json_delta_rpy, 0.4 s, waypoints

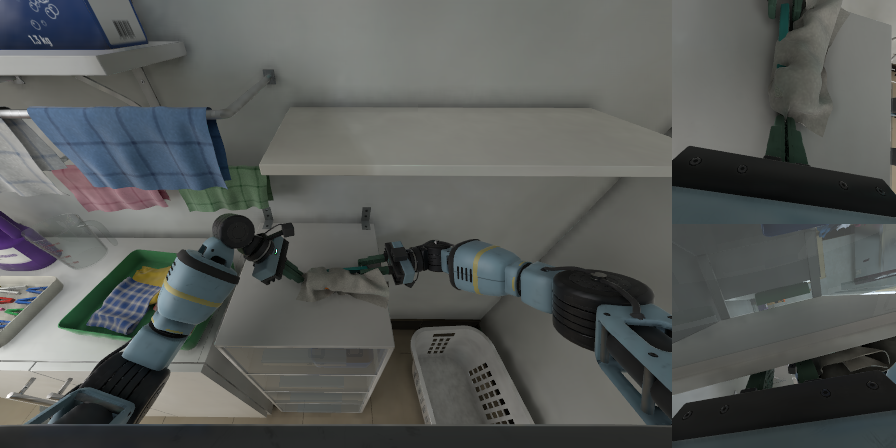R 519 -75 894, -13 99 -7, -99 -13 -1, 25. L 488 98 896, 0 -57 -82, -100 0 0, 2. Base. Head 0 43. Camera 152 0 1397, 73 0 -68, 0 -100 0

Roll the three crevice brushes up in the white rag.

{"right": {"position": {"x": 0.0, "y": 0.4, "z": 0.6}, "rotation": {"roll": 0.0, "pitch": 0.2, "yaw": 0.0}, "grip": 0.00}, "left": {"position": {"x": 0.5, "y": -1.1, "z": -2.3}, "rotation": {"roll": 0.0, "pitch": -0.4, "yaw": -0.1}, "grip": 0.00}, "base": {"forward": 0.1, "left": 0.0, "turn_left": 0.0}, "head": {"pan": -0.1, "tilt": 0.0}}
